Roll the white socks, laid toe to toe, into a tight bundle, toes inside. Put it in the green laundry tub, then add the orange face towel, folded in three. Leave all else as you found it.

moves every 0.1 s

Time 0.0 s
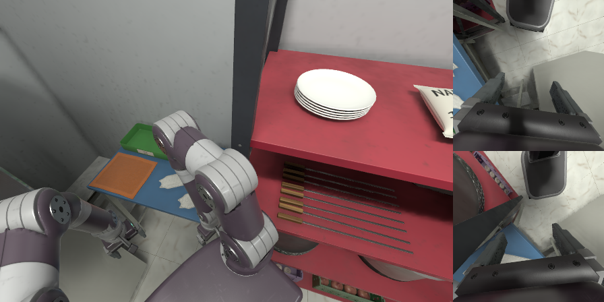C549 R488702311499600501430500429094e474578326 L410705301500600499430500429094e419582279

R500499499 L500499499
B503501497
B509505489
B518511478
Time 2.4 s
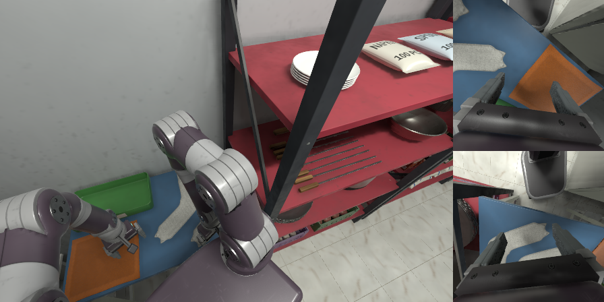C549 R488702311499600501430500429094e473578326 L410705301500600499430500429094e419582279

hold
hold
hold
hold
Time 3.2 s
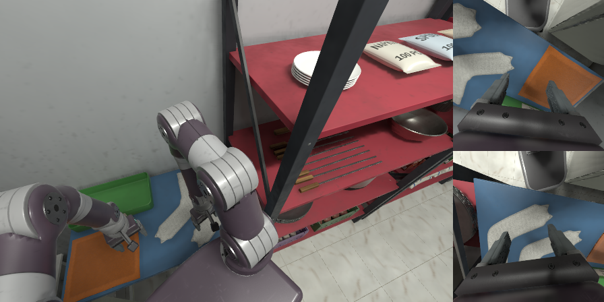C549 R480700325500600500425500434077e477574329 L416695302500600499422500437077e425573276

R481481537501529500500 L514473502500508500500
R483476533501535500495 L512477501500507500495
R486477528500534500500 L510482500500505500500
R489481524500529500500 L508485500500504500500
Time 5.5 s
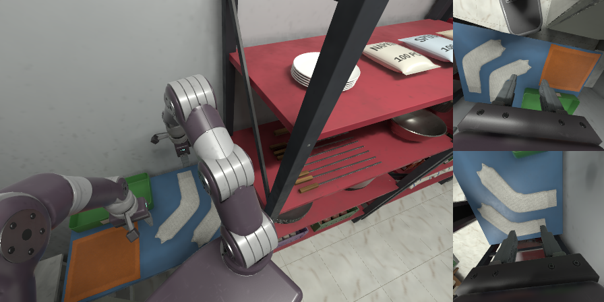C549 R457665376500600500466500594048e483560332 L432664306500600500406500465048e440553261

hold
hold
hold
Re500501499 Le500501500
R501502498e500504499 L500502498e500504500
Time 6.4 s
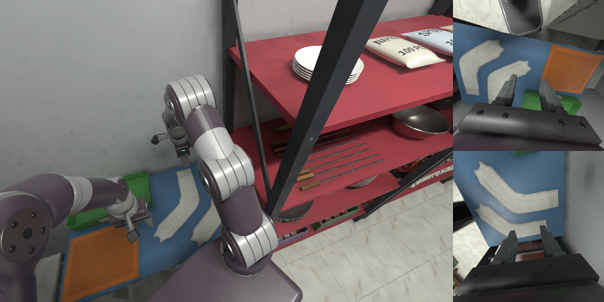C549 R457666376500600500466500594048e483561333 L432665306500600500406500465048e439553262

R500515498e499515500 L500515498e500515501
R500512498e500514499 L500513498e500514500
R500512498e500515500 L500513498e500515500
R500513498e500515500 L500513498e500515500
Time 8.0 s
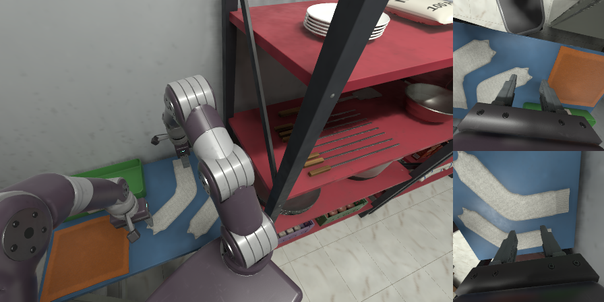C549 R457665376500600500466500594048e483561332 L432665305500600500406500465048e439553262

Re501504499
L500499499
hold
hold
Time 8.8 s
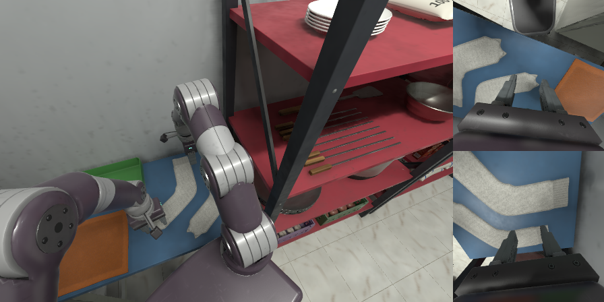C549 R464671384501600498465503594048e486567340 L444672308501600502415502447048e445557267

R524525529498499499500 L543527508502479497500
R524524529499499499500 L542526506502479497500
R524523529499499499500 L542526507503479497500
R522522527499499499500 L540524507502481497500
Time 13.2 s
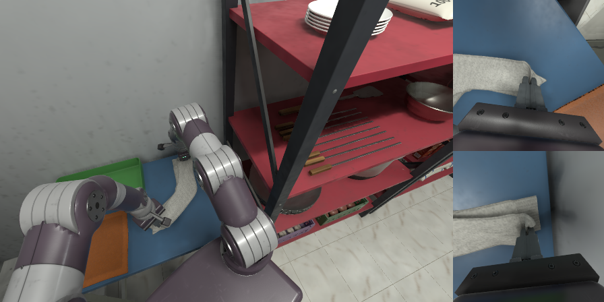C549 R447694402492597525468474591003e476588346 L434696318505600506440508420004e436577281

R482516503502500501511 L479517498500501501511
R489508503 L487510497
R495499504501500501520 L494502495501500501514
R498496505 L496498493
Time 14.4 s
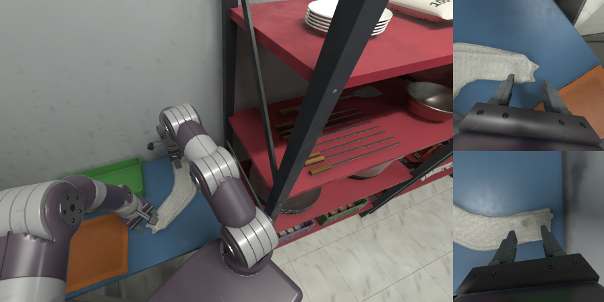C549 R442689392498600508467492594050e472586344 L428687317506600508440510421058e433570276

R500500488495500498500 L501497500
hold
hold
hold
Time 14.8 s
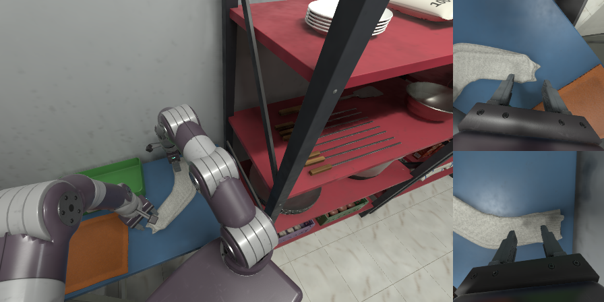C549 R442689387500600500467500595050e471586343 L428686318506599509440511421058e433570275

hold
R501507498 L500510499
R501515498 L500521500
R500518499 L500525501
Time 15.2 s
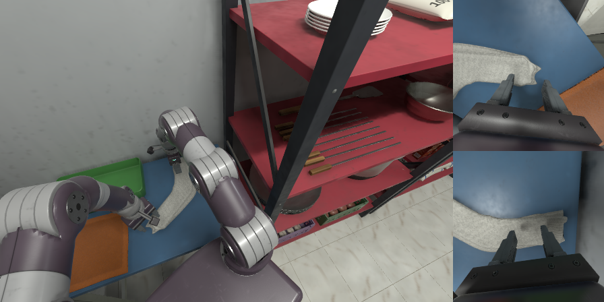C549 R442693387500600500467500595050e471589344 L428691318506599508440511421058e432574278

R500517499 L500524500
R500517499 L500524499
R500516498 L501522499501500500486
R500509498 L501513501
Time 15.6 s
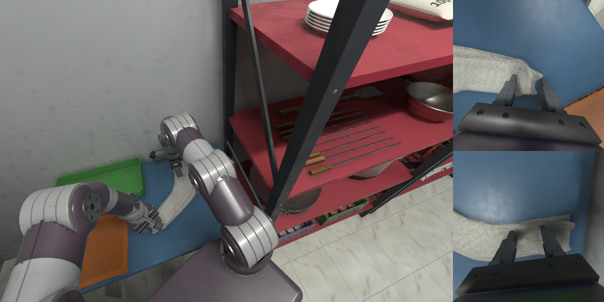C549 R442700387500600500467500595050e470595345 L428702319507599508440511421044e432582282

L502504503500500500482
L502503504
L503502504501500500490
L503502505501500500490
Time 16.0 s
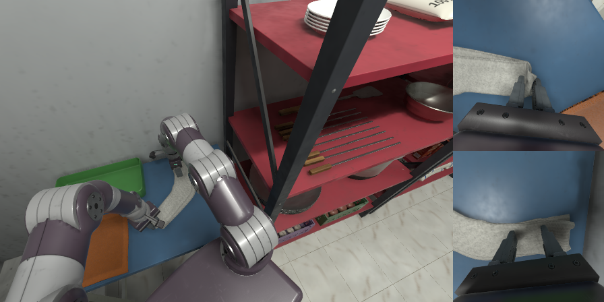C549 R442700387500600501467499595050e470595346 L429702321506599509440511421020e432583283

L503502503500500500490
L503503503500500500490
L503503502500500500491
L502503500500500500495
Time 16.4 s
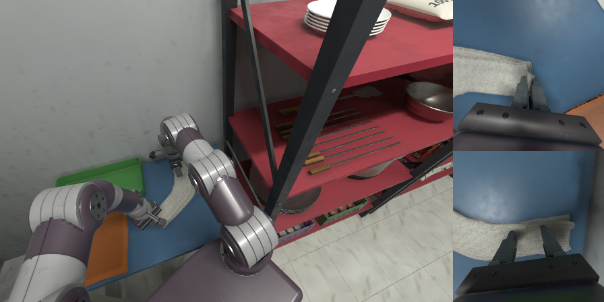C549 R442700387500600501467499595050e470595346 L430702323506599509440511421006e433584284

L501503499500500500495
hold
hold
hold
L501504498499500500490
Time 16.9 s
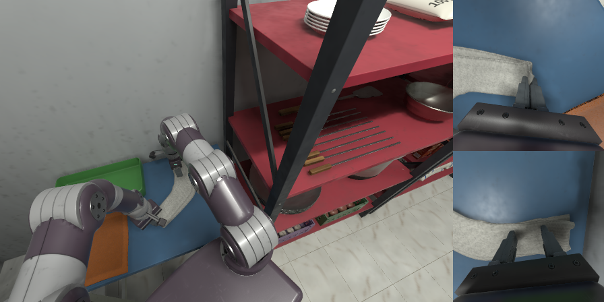C549 R441700387500600501467499595050e470595346 L430702323506599509440511421005e433584284

hold
hold
L513498496498490500500
L526492495497481501500
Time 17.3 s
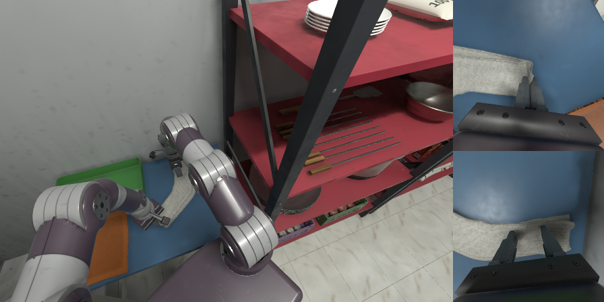C549 R442700387500600501467500595050e470595346 L434702322505600508448509415005e435583284

L531490497497477501500
L532492498497476501500
L532496499497476501500
L531499501497475500500
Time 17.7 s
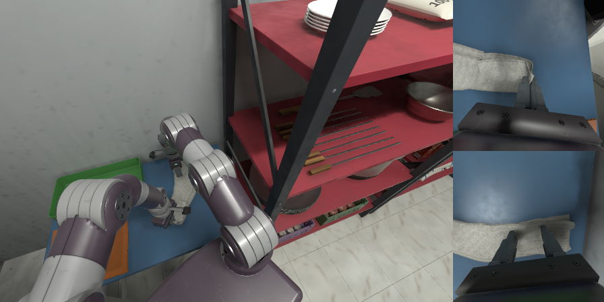C549 R442700387500600501467499595050e470595346 L448699321500600504481504402005e446580284

L531501504497474499500
R501502498 L529501505496476499500
R501494499 L518491508496485500500
R502484499 L505481510496495500500
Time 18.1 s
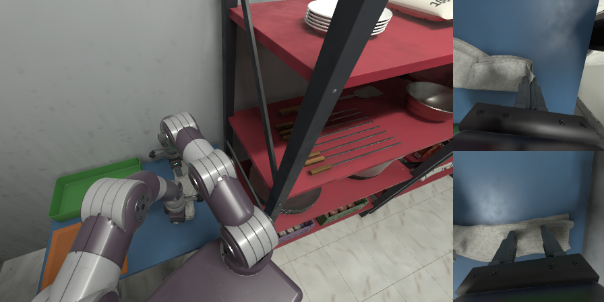C549 R442699387500600500467500595050e470594345 L457697324499600498508498400005e454582285

R504475500 L498479515496499499500
R507471500 L497484519496500499500
R511471503 L498492523496500500500
R515472505 L498498526497500500500
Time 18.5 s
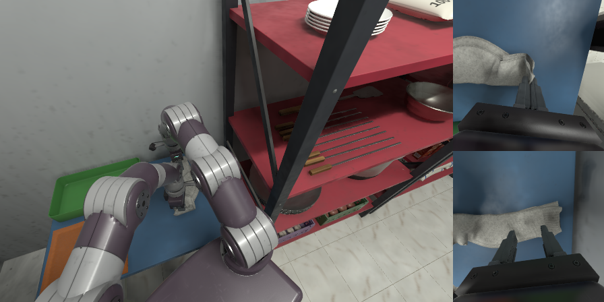C549 R445688388500600501467499595050e473585344 L457691332500600492508492401005e453584288

R518474506 L497505525497500500500
R520476506 L497511522497499500500
R520481505e508493501 L498518517498499500500e498534513
R517486504e506499500 L499521511500500500510e499528511
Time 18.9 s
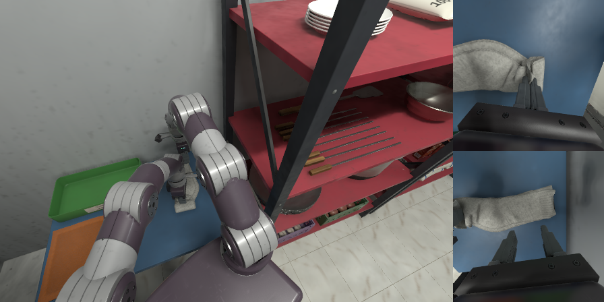C549 R453679391500600500467500595050e479578343 L456696342501599487509487401005e452598293

R510492502 L499514509502500500500
R503496500 L499503510504500500515
Re499498504 L499498510505500500500e499503499
R500499499 L499494509505501500509
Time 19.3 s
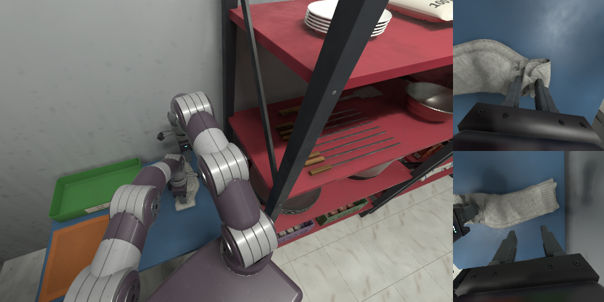C549 R456677392500600500467500595050e481577343 L455700347501600491508491401039e451604295

R501500497500498500500 L498479506505502500500
R502499495500494500500 L495464500506504501504
R505497488500483500500 L485464489505514500500
R508496480500470500500 L475474478502524500500
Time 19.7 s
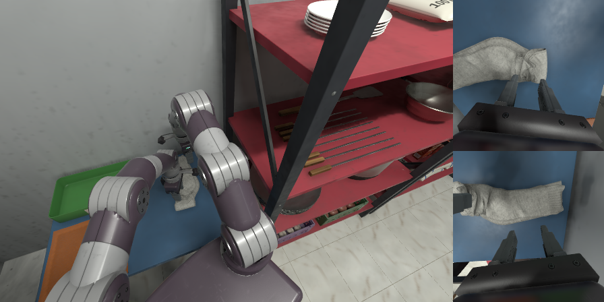C549 R457677388500600500450500587050e481575342 L450687346500600499493499400043e449590291

R509496476500462500500 L468481471500529500500
R510497474500459500500 L465485468500533500503
R511496474499458500500 L465487468500534500500
R512496474499458500500 L465486468500534501500
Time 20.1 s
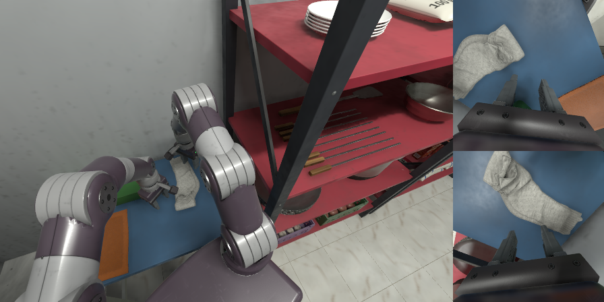C549 R462676378500600501409500541050e484568337 L436681333500600500447500415046e441575284

R511497473499458500500 L465486468499533501500
R509497473500458500500 L466487469499531500500
R504498473500458499500 L468490474499526500500
R498500472500457498500 L471492479500520501503
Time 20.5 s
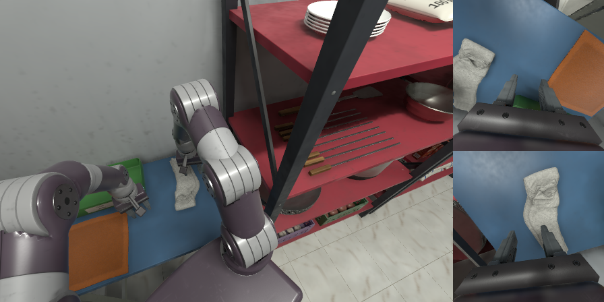C549 R465676367501600501403501478050e485562332 L421676322500600501416501445048e433566277

R491502472501458496500 L474494485500513501500
R487503471502458495503 L476496490499508500500
R484504470502458495500 L477497492499505500500
R483504470502458496500 L477497492499504501500
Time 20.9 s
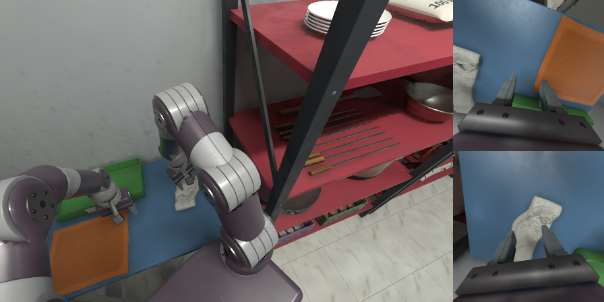C549 R459678354506600507436509424053e479561324 L411674318501600500410501456049e427565274

R483504471502458496500 L478496493500504501500
R483504471502458496503 L479496493500504500500
R483504471502459496500 L478496494500503500500
R484504472502462496500 L480497494500503501500
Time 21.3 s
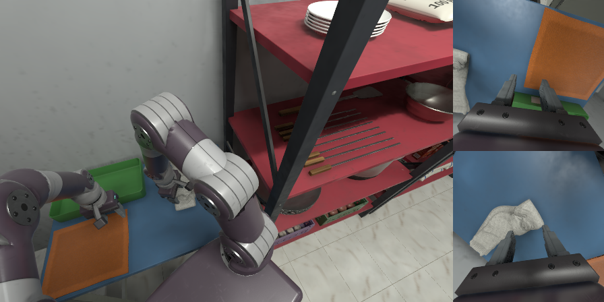C549 R452679344506599514488514402056e472561316 L403673316501600500408501460049e422565272

R490502483501477497500 L488498496
R497500494500492499500 L496499498500501500500
hold
hold
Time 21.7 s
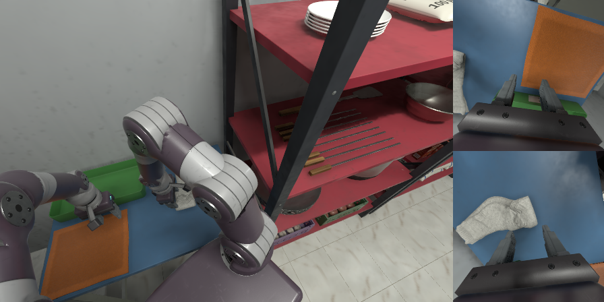C549 R449680339506599516510515402056e470561313 L399673315501600500407501462049e420565271

hold
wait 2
R501499500
hold
hold
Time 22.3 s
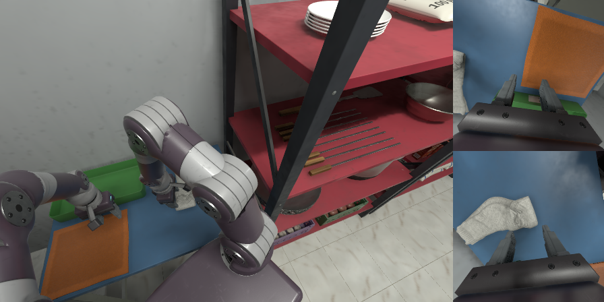C549 R449680340506599516509515402056e470561313 L399673315501600500407501462049e420565271

hold
R509518501500496500497
R516536502500492501500
R514537501500493501500
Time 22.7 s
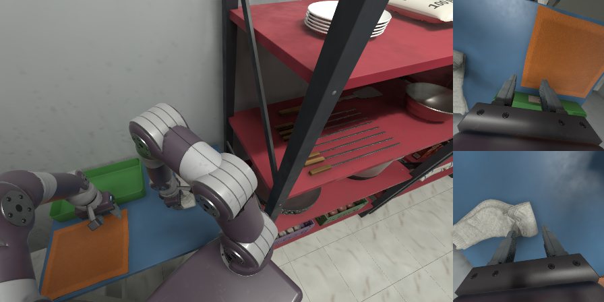C549 R453690340504599516516515402053e470567316 L399673315501600500407501462049e420565271

R508530500500496500500
R504526500
R501522500501499500482
R500513502
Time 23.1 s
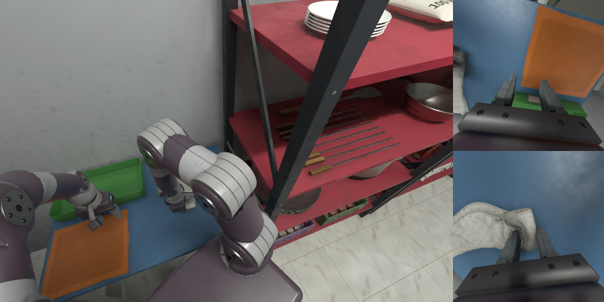C549 R455701341504599516519515403035e469578318 L400673315501600500407501462049e420565271

R500504503500500501490
R499502504500500501490
R500504504500500500490
R500504504500500499490
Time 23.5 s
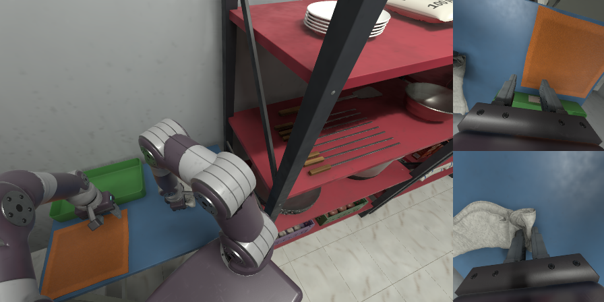C549 R454701343503598517519516403016e469579320 L399673315501600500407501462049e420565272

R500504503499500499492
R501505502499500500492
R501502501498500500495
R501490503495500499495
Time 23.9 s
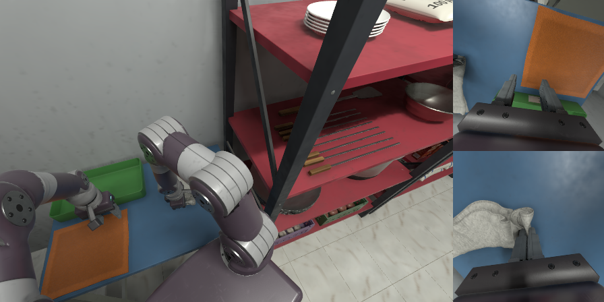C549 R454700344504599515519514403005e468578321 L399673316501600500407501462049e420565272

R501478506491499498500e496477521 Le500501500
R501473510486499497500
R500475511483498498500
R498482514481497499500
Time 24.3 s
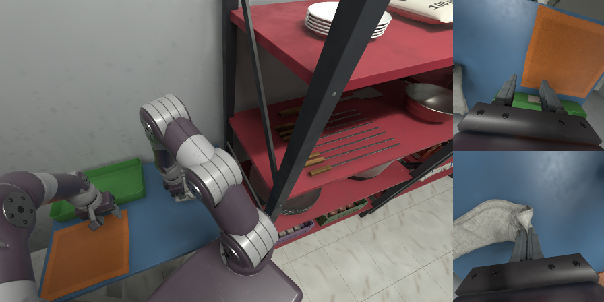C549 R454691349507600494521493403005e469570329 L400673315501600500407501462049e420565271

R497487519480497498500
R497500520482497499500
R497515520486497500500
R498522521491497500500
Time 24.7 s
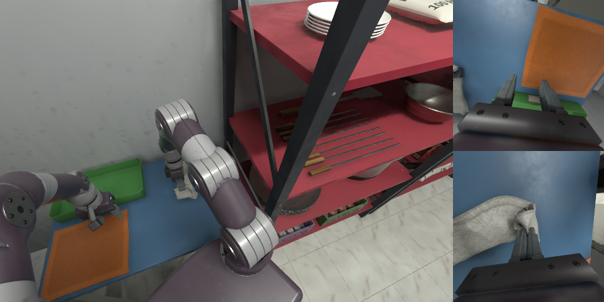C549 R452693358510595470526469409005e471581340 L400673315501600500407501462049e420565271

R498522522495497500512
R497515519499498501500
R497506515502499502529
R496500513504500501500
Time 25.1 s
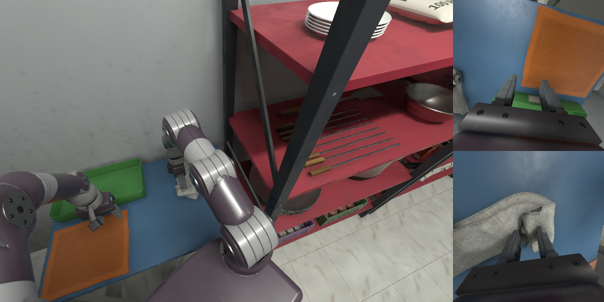C549 R451698366509594468529467410034e471592346 L400673315501600500407501462049e420565270

R496498512505500501506
R496485510508500502500
R495468507513500504507
R494465493518501503500
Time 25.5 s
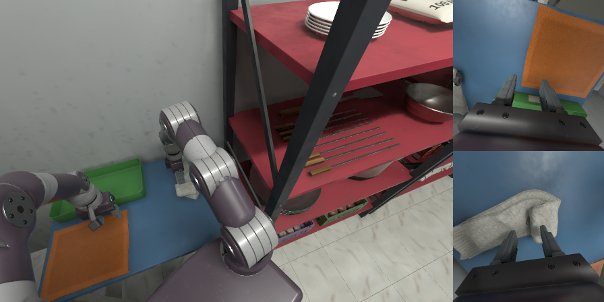C549 R449690370505598484529483406047e472584343 L400673315501600500407501462049e421565270

R493472477521502502509
R493479469522502502500
R492482466522502502500
R493487474516501502500
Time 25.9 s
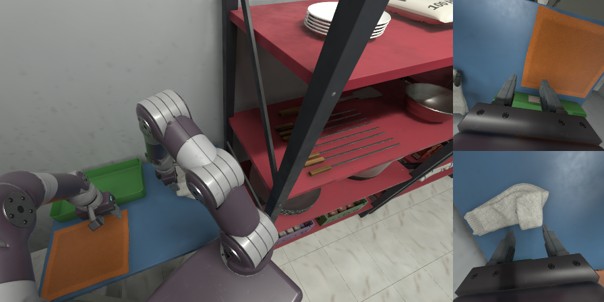C549 R446682359503599513527512404056e470566326 L400673315501600500407501462049e420565271

R496494488
R500499498501501500500
hold
hold
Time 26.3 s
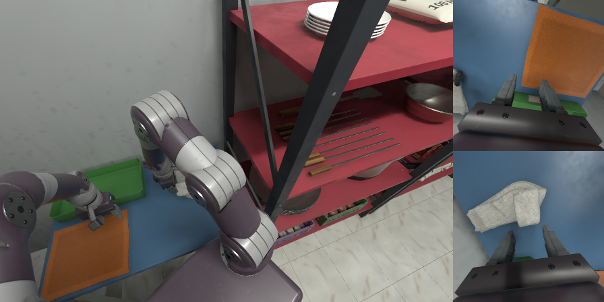C549 R445681356502598518526517405056e469564322 L399673315501600500407501462049e420565271

hold
R504502498500500500497
R517516499500503500500
R529530500500506500500
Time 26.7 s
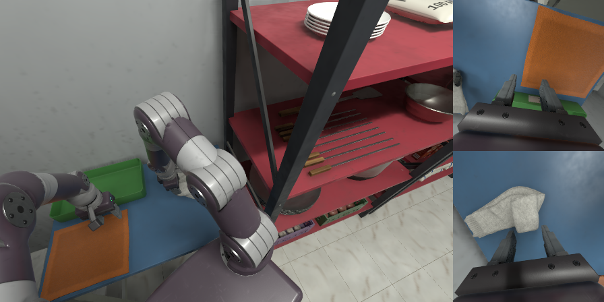C549 R450686356502598518523517404053e470565324 L400673315501600500407501462049e421565271

R525533500500505500500
R514530500
R506527499
R502524500500500500482
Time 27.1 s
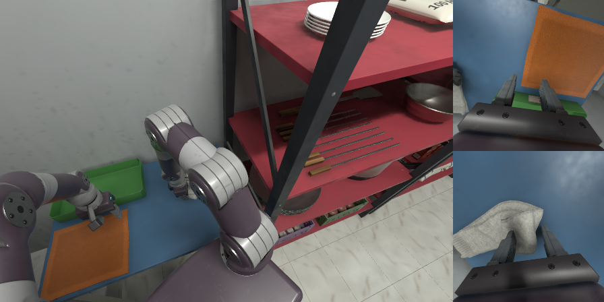C549 R455699356503598518520517403053e470576328 L399673315501600500407501462049e420565271

R500515502
R500506503501500500475
R500504502
R501506502499500499490
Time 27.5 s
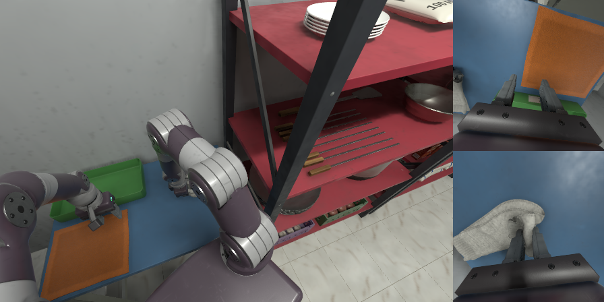C549 R454701359502598519520519404013e469580330 L399673315501600500407501462049e420566272

R501507503499500499490
R501507502499500499493
R501507502499500500494
R502505501498501500495
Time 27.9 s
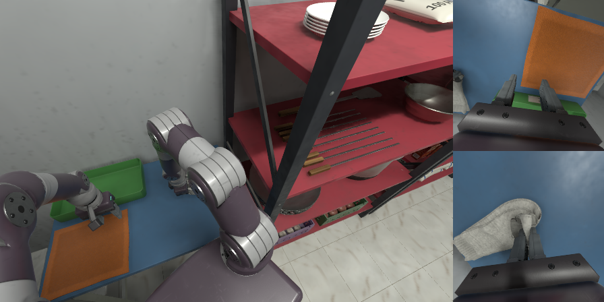C549 R454701360502598519520518404009e469580332 L399673316501600500407501462049e420566272

R502492501495503499495
R502479503491504498500
R500474508488501498500
R497476512485496498500
